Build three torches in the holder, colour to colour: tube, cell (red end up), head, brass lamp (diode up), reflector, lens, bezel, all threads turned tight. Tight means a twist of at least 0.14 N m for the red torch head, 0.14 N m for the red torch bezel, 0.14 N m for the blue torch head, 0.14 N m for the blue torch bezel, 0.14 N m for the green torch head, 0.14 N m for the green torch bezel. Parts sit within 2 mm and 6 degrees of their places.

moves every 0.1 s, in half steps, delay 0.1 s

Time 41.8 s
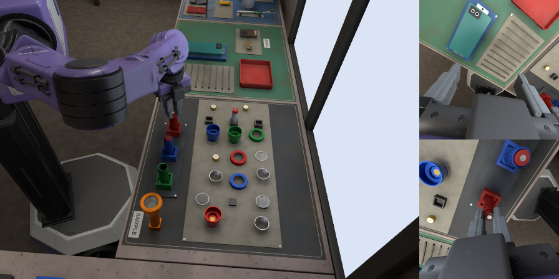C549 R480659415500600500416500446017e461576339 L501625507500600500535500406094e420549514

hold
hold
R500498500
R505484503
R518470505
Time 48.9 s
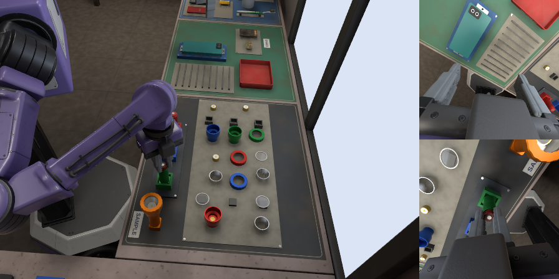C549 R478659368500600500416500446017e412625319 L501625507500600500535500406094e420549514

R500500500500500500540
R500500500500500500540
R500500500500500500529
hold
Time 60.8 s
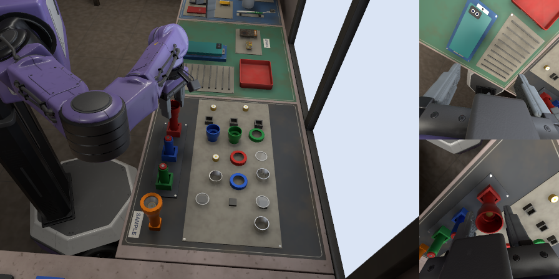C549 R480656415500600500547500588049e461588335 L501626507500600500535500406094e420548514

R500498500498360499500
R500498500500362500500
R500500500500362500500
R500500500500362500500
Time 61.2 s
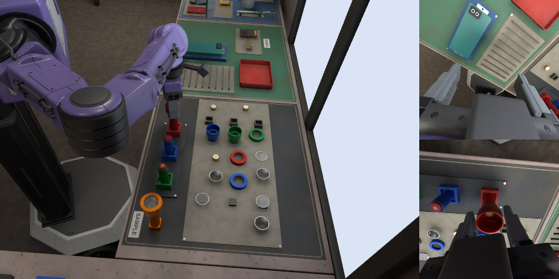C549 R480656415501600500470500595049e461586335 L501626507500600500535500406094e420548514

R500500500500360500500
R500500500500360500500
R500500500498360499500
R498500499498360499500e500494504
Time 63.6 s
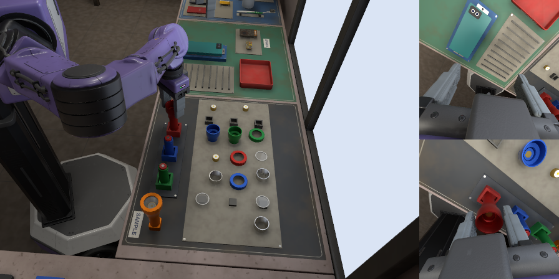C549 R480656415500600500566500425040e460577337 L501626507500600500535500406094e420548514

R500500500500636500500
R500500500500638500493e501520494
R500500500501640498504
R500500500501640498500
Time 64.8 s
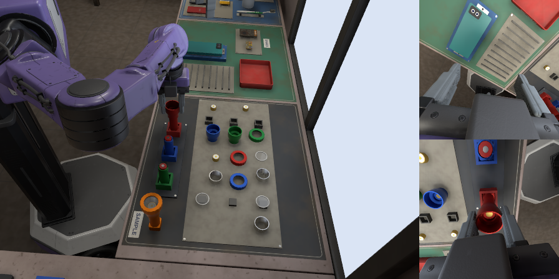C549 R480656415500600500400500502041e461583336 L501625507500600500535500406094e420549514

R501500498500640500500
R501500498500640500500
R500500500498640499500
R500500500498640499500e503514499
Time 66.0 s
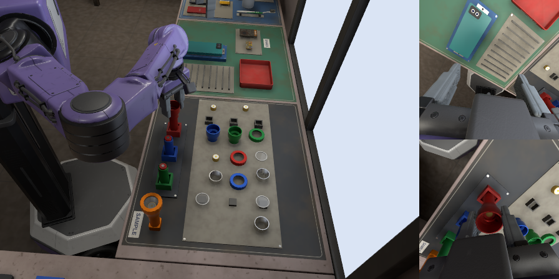C549 R480656415501600500573499568041e461588335 L501625507500600500535500406094e420549514

R500500500500640500500
R500500500500640500500
R500500500500632500500
R500500500500596500500
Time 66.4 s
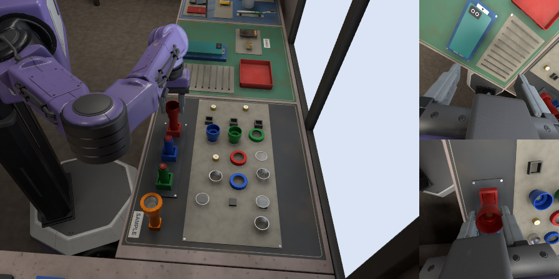C549 R480656415500600500600499495041e461589335 L501625507500600500535500406094e420549514

hold
R500500500500520500500
hold
hold
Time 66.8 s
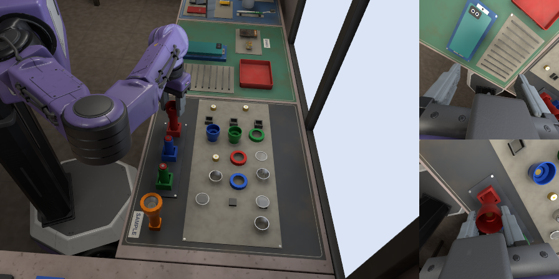C549 R480656415500600500589500455041e461590334 L501625507500600500535500406094e420549514

hold
R500500500500456500510
R500500500500412500508
R500500500500376500500e497498496
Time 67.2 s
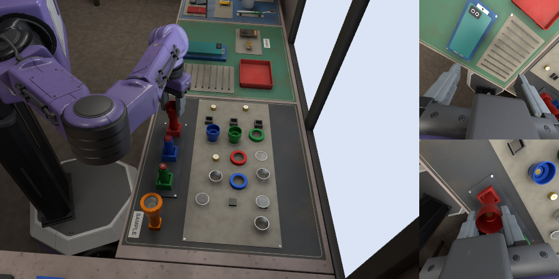C549 R480656415500600500591500458043e461590334 L501625507500600500535500406094e420549514

R498498499500364500500
R498498499500362500500
R500498500500362500500
R500500500500362500500
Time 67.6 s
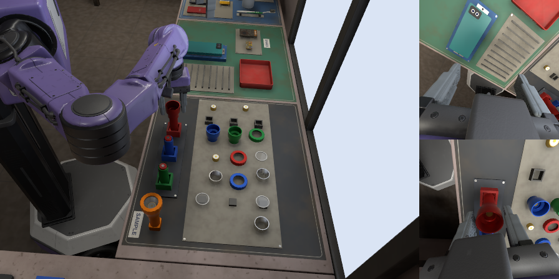C549 R480656415500600500596500529049e461589334 L501626507500600500535500406094e420549514

R500500500498360499500
R500500500498360499500
R500500500498360499500
R500500500500360500500
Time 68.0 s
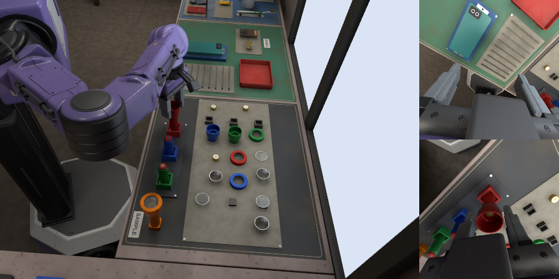C549 R480656415501600500546500589049e461587335 L501625507500600500535500406094e420549514

R500500500500360500500
R500500500500360500500
R500500500500362500500e501496503
R500500500500362500500
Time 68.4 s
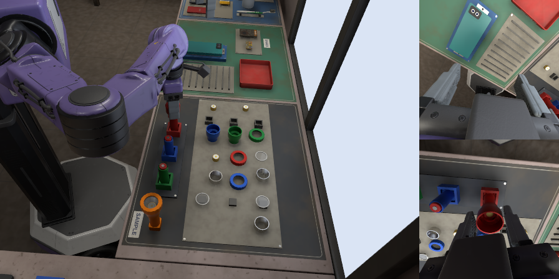C549 R480656415501600500469500595049e460586335 L501625507500600500535500406094e420549514

R500500500499362502500
R500500500500360500500
R499498502498360499500
R497500501498360499500
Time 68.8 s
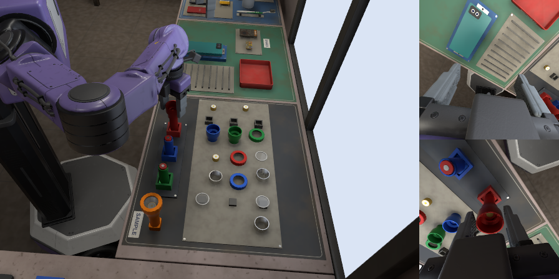C549 R480656415500600500411500545049e461584335 L501626507500600500535500406094e420549514

R500498500500360500500
R500500500499360502500
R500500500499362502500e501494503
R500500500500362500500
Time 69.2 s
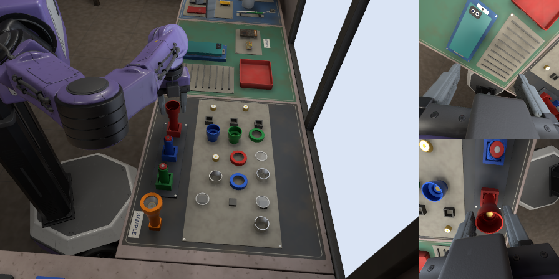C549 R480656415501600500405501468049e461582336 L501626507500600500535500406094e420549514

R500500500500360500500
R500498500500360500500
R498500499498360499500
R500498500500362500500
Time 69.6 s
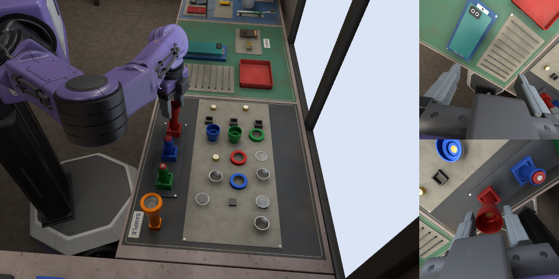C549 R480656415500600500457500410049e460581336 L501625507500600500535500406094e420549514

R500500500500360500500
R500500500500360500500
R500500500498368499500
R500500500498406499500
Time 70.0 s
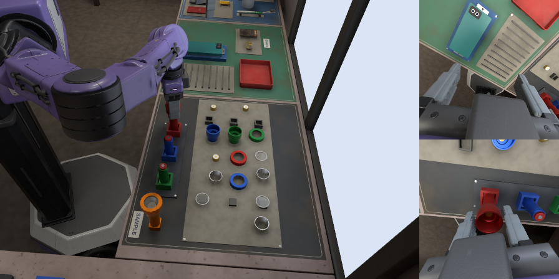C549 R480656415501600500534500406049e460579337 L501625507500600500535500406094e420549514

R500500500498448499500
hold
hold
hold
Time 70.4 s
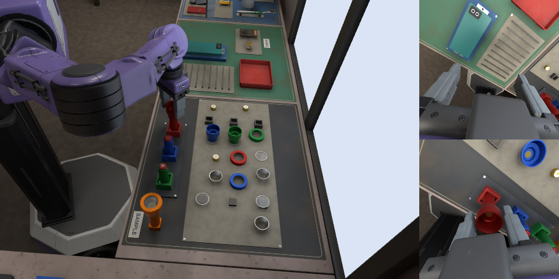C549 R480656415501600500569499427049e460577337 L501626507500600500535500406094e420549514

hold
R499500502500544500488e502512496
R499500502502588501500
R500500500502622501500
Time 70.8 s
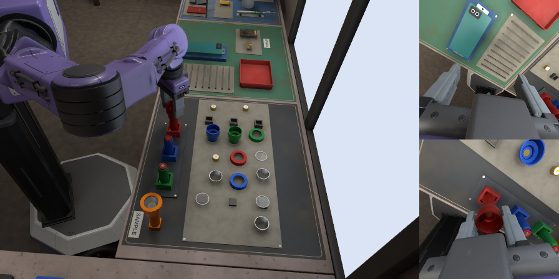C549 R480656415501600500561499421041e460577337 L501626507500600500535500406094e420549514

R500500500502634501493
R500500500500638500500
R500500500500640500500
R500500500500640500504
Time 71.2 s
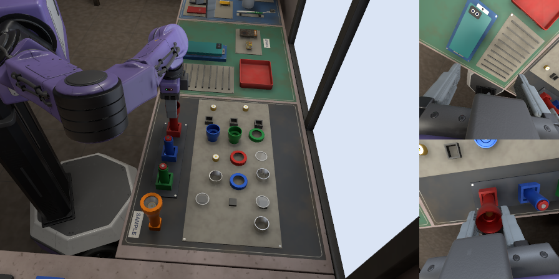C549 R480656415501600500490500400041e461580337 L501625507500600500535500406094e420549514

R500500500503640499500
R500500500501640498500
R500500500501640498500
R500500500501638498500
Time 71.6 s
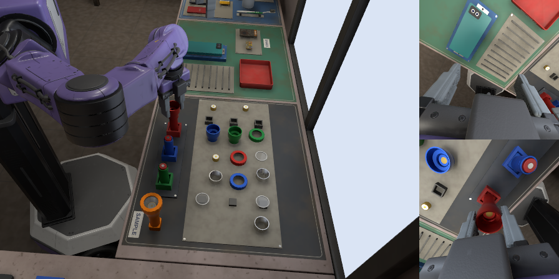C549 R480656415500600500422500437041e461581336 L501625507500600500535500406094e420549514

R500500500501638498500
R500500500501640498500
R500500500500640500500e502520496
R501500498500640500500
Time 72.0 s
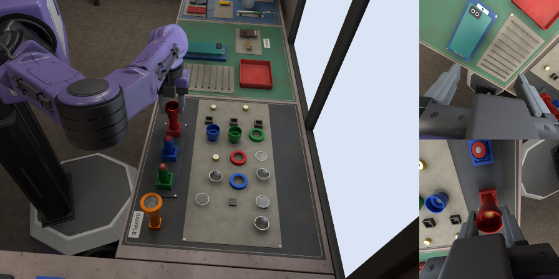C549 R480656415500600500401500511041e461583336 L501625507500600500535500406094e420549514

R503500499500640500500
R501500498501640498500
R500500500498640499500
R500500500498638499500
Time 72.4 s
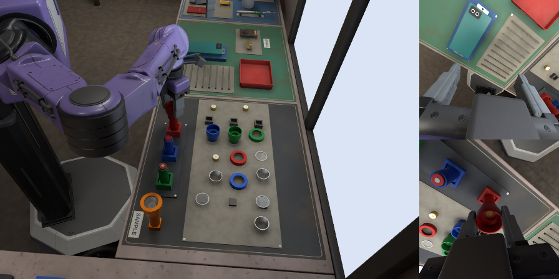C549 R480656415500600501439500579041e461586335 L501626507500600500535500406094e420548514

R500500500498638499500
R501500498498638499500
R501500498500640500500
R501500498500640500500
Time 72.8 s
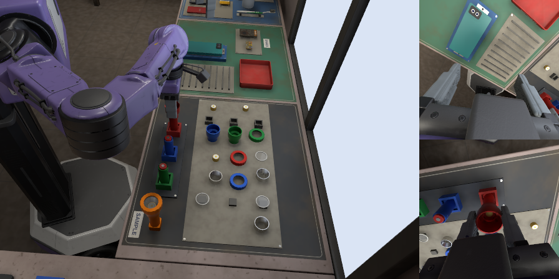C549 R480656415500600500512500599041e461587335 L501626507500600500535500406094e420548514

R500500500500640500500
R500500500498640499500
R500500500498640499500
R500500500498640499500
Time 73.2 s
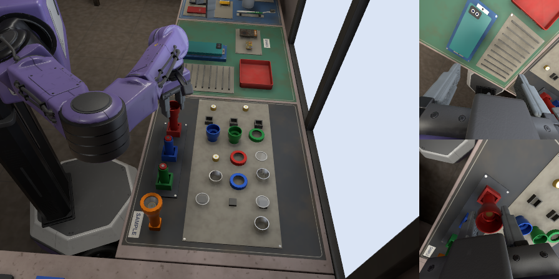C549 R480657415500600500580500561041e461588334 L501625507500600500535500406094e420548514

R500500500500638500500
R500500500500638500500
R500500500500632500500
R500500500500596500500
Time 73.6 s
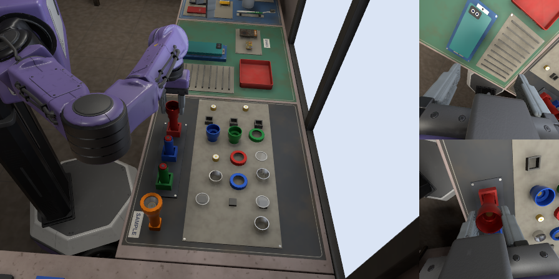C549 R480657415500600500599500486041e461589334 L501625507500600500535500406094e420548514

R500500500500554500500
hold
hold
hold
